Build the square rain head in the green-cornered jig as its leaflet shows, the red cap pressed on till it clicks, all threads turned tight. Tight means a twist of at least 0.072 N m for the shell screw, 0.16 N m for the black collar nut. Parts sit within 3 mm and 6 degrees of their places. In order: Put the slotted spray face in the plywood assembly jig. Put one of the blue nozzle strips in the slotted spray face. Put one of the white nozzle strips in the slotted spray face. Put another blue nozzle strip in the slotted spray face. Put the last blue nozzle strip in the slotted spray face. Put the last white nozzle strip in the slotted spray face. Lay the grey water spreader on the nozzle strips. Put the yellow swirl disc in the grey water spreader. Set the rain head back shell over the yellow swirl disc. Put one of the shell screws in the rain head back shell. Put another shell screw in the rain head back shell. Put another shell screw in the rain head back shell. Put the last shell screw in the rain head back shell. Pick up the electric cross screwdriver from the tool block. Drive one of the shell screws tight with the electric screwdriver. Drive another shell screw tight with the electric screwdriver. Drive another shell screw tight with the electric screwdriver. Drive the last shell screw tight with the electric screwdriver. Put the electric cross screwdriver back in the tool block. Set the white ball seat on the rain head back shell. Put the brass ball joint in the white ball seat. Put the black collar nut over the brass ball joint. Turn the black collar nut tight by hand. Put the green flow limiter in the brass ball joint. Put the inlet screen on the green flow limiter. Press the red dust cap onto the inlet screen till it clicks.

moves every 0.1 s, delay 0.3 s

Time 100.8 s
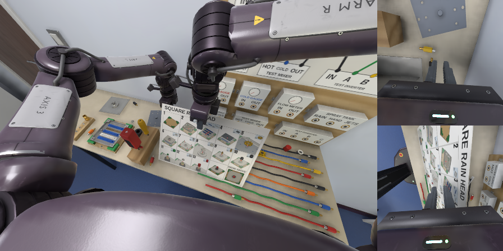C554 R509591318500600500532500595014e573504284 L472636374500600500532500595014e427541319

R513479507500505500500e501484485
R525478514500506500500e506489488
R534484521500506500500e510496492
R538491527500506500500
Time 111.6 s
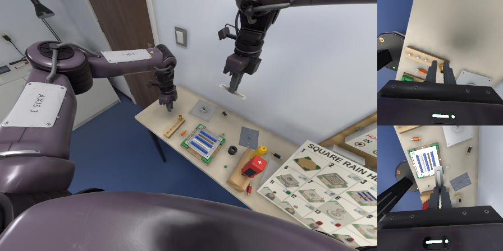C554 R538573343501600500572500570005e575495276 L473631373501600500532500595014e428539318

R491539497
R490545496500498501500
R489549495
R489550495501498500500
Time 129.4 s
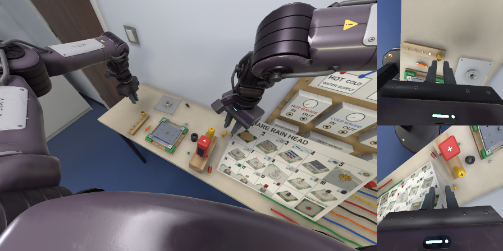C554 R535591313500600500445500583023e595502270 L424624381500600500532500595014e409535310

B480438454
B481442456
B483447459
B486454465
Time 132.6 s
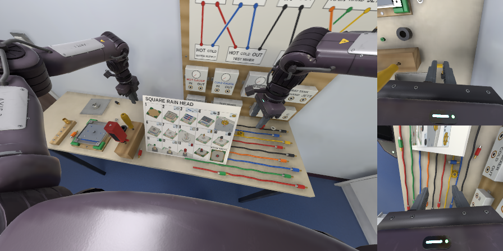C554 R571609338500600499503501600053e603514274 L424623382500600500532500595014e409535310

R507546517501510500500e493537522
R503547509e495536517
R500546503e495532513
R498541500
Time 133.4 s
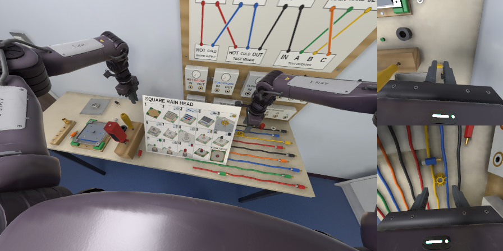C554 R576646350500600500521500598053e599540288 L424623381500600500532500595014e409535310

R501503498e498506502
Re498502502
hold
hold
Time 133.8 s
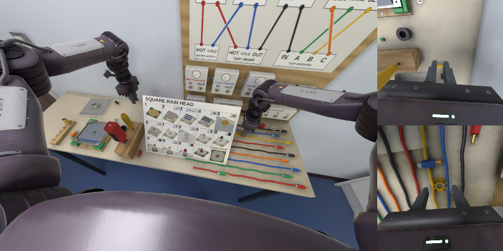C554 R576652350500600500521500598053e599546288 L424623381500600500532500595014e409535310

hold
hold
R500499499
R500499500
hold
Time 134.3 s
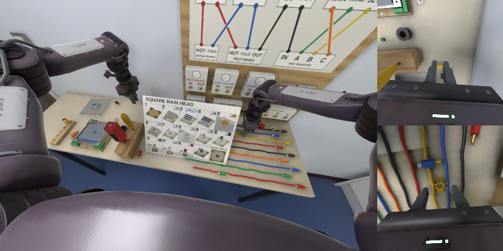C554 R576652350500600500521500598053e599546288 L424623381500600500532500595014e409535310

hold
hold
R499506498
R498512497
R499513497
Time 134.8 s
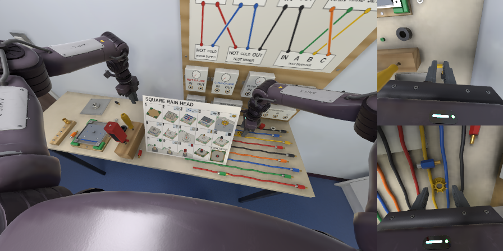C554 R576652351500600500521500598053e599546289 L424623381500600500532500595014e409535310

R500510499
hold
R500501499
hold
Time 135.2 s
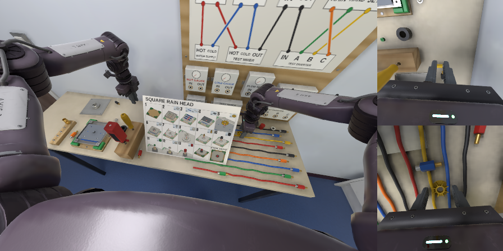C554 R575657350500600500521500598053e598549289 L424623381500600500532500595014e409535310

hold
R500499498500500500494
hold
R501499499
hold
R500499499500500500494
hold
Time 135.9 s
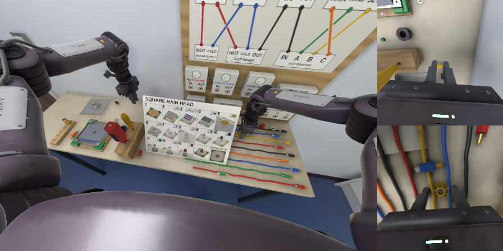C554 R575657350500600500521500598052e598549290 L424623381500600500532500595014e409535310

R500499498500500500494
hold
R501497499500500500494
R501487499500498500500
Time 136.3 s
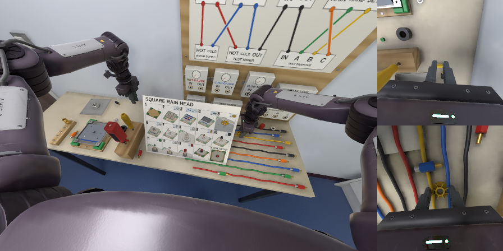C554 R575657350500600500521500598038e598549290 L424623381500600500532500595014e409535310

R500475499500495500500
R500463498500492500500
R500456498500491500500
R500452498500491500500
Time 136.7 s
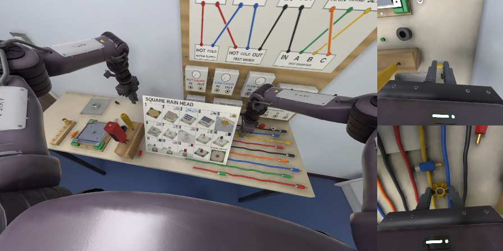C554 R575654350500600500519500598038e599546289 L424623381500600500532500595014e409535310

R500450497500491500500
R499450494500490500500
R496451489499490500500
R493453483499491500500
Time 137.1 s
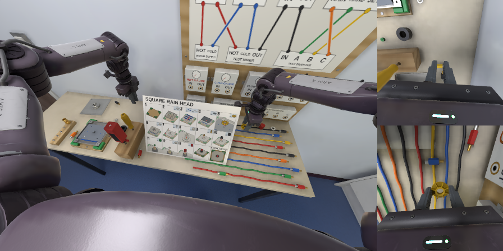C554 R575634350500600500505499600038e601534285 L424623381500600500532500595014e409535310

R490456477500490500500e501470485
R488462470500490500500e502469481
R485466465499491500500e502472480
R480469465499491500500e499475483
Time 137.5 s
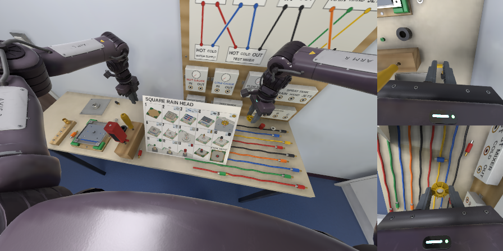C554 R572613345500600501490499600038e604522278 L424623381500600500532500595014e409535310

R475469469499490500500e493474485
R470470475499490500500e486474490
R465470481499491500500e483478497
R460471488499491501500e476477502
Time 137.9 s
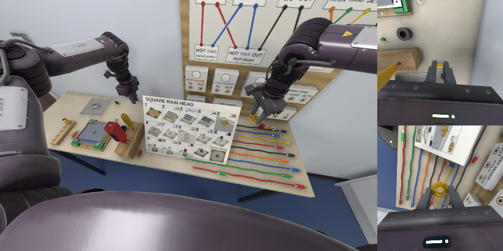C554 R565598331501600501475499597038e604510269 L424623382500600500532500595014e409536311

R458475494500490501500e470476504
R459488496500490500500
R463503497500491500500
R477517498500491501500
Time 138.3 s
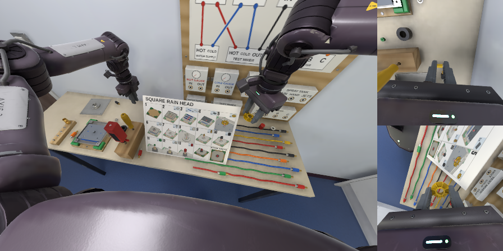C554 R549586325500600500461500592038e595499267 L424623382500600500532500595014e409535311

R491522499500491501500
R499515498500494501500
hold
R501500498
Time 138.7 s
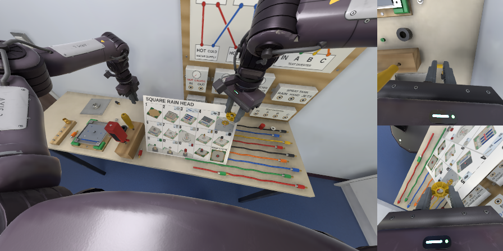C554 R536589324501600500449501586038e590500273 L424624382500600500532500595014e410535311

hold
hold
B500503500
B500508500
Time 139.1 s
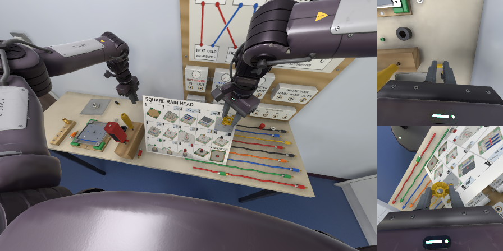C554 R536591324500600500446500584038e589501274 L424623382500600500532500595014e409535311

B501515500
B501521500
B501527501
B501532501
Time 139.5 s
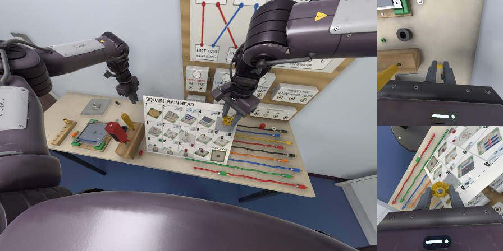C554 R535591324500600500446500584038e587501274 L423623382500600500532500595014e407535311

B501537501
B501541500
B502545500
B502549501
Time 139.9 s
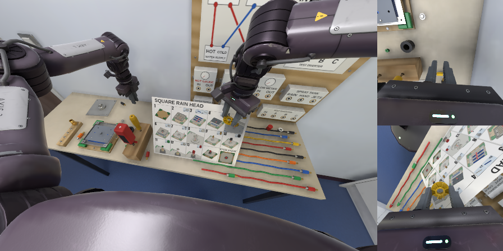C554 R536591324500600500446500584038e587501274 L424623382500600500532500595014e406535311

B502553501
B502556501
B502558501
B502559501
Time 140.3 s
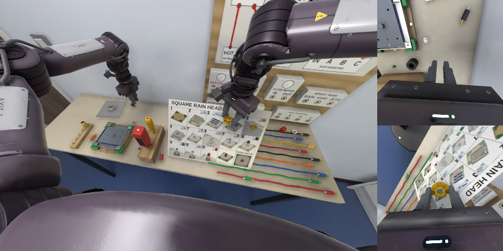C554 R535591324500600500446500584038e586501274 L424623382500600500532500595014e405535311

B502560501
B502562501
B502562501
B502561501
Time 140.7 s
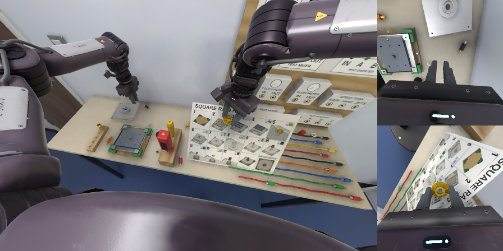C554 R536591324500600500446500584038e586501274 L424624382500600500532500595014e406535311

B502559502
B502558501
B502555501
B501552501
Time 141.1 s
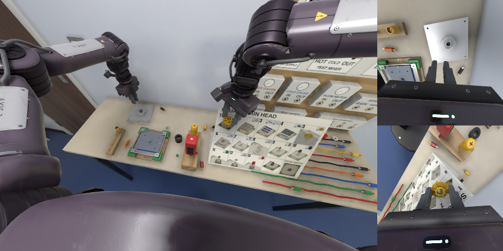C554 R536591324500600500446500584038e587501274 L424624382500600500532500595014e406535311

B501549501
B502545500
B502541501
B501536501
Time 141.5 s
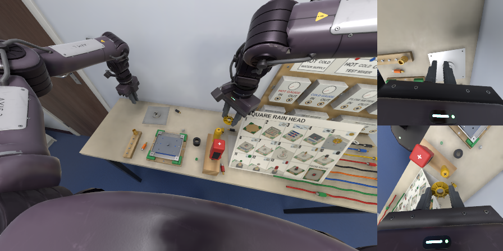C554 R536591324500600500446500584038e587501274 L424624382500600500532500595014e407535311

B501531500
B501525500
B501519500
B500514500
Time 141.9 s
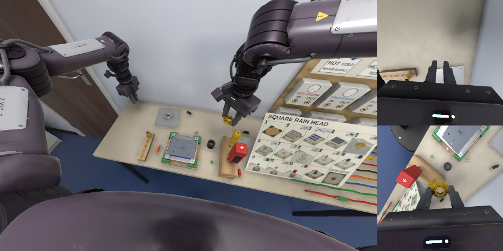C554 R536591324500600500446500584038e589501273 L424624382500600500532500595014e408535311

B500508500
hold
hold
hold
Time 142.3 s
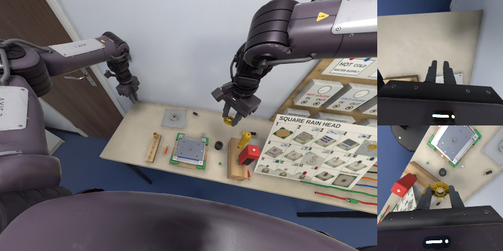C554 R536591324500600500446500584038e590501273 L424624382500600500532500595014e410535310

hold
hold
R492505498 L512498498500500500540
R485513498 L526498497500500500540
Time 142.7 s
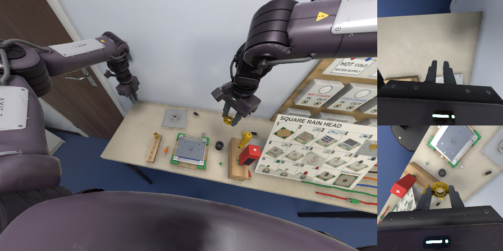C554 R536591324500600500446500584038e589501273 L424623382500600500532500595014e409535311

R480524498 L537504496500500500540
R477533498 L544511495500500500540
R473539498 L548515496500500500540
R471542498 L549517496500500500537
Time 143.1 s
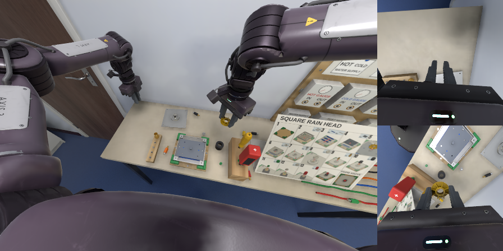C554 R531595324500600500446500584038e586503278 L431624381500600500532500595014e412536312

R470544497 L549518495
R471543497 L549519495501500500500
R473541497 L547519495e534512510
R476538497 L544518495e536511508
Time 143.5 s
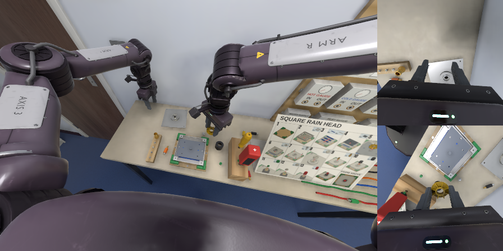C554 R519613323501600499446501584038e575512290 L452631380500600499532501595056e422540317

R479534498 L537517496
R482530498 L529517496
R486525498 L516519498
R491522498 L505519498
